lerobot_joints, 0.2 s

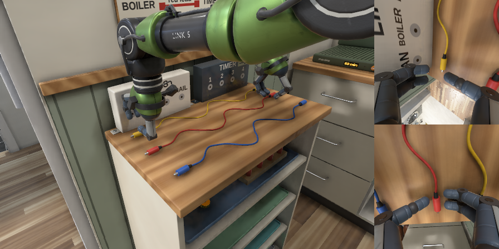R joints -4 19 49 -2 -109 1, 473 -202 1, -1 -4 -100, 100 7 -1, 24, tips 0 -21 130, 12 20 131, -12 20 130. L joints 9 -1 84 -2 -84 -6, 520 290 45, 62 6 -78, -79 -2 -62, 25, tips 0 21 130, 12 -21 131, -12 -21 132. Torso joints 841. Base. Camera 18 466 332, 72 -48 -50, -57 -82 -4
{"right_j1.pos": -4.1, "right_j2.pos": 19.5, "right_j3.pos": 49.2, "right_j4.pos": -1.8, "right_j5.pos": -109.3, "right_j6.pos": 0.9, "right_grip.pos": 19, "right_thumb_x.pos": 0.0, "right_thumb_y.pos": -21.1, "right_thumb_z.pos": 129.6, "right_index_x.pos": 11.5, "right_index_y.pos": 19.9, "right_index_z.pos": 131.0, "right_middle_x.pos": -11.5, "right_middle_y.pos": 20.1, "right_middle_z.pos": 130.3, "left_j1.pos": 9.1, "left_j2.pos": -1.5, "left_j3.pos": 83.8, "left_j4.pos": -2.1, "left_j5.pos": -83.8, "left_j6.pos": -5.9, "left_grip.pos": 20, "left_thumb_x.pos": 0.0, "left_thumb_y.pos": 21.3, "left_thumb_z.pos": 129.7, "left_index_x.pos": 11.5, "left_index_y.pos": -20.5, "left_index_z.pos": 130.8, "left_middle_x.pos": -11.5, "left_middle_y.pos": -21.4, "left_middle_z.pos": 131.6, "t1.pos": 841.4, "forward.pos": 0.0, "left.pos": 0.0, "turn_left.pos": 0.0}

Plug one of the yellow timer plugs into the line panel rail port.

{"right_j1.pos": -4.1, "right_j2.pos": 19.5, "right_j3.pos": 48.3, "right_j4.pos": -1.8, "right_j5.pos": -107.8, "right_j6.pos": 1.1, "right_grip.pos": 22, "right_thumb_x.pos": 0.0, "right_thumb_y.pos": -24.2, "right_thumb_z.pos": 132.3, "right_index_x.pos": 11.5, "right_index_y.pos": 20.1, "right_index_z.pos": 131.1, "right_middle_x.pos": -11.5, "right_middle_y.pos": 20.3, "right_middle_z.pos": 130.2, "left_j1.pos": 9.6, "left_j2.pos": -3.2, "left_j3.pos": 85.4, "left_j4.pos": -1.6, "left_j5.pos": -79.9, "left_j6.pos": -6.4, "left_grip.pos": 20, "left_thumb_x.pos": 0.0, "left_thumb_y.pos": 21.2, "left_thumb_z.pos": 129.0, "left_index_x.pos": 11.5, "left_index_y.pos": -20.1, "left_index_z.pos": 130.5, "left_middle_x.pos": -11.5, "left_middle_y.pos": -20.1, "left_middle_z.pos": 131.2, "t1.pos": 841.0, "forward.pos": -0.1, "left.pos": 0.1, "turn_left.pos": 0.0}
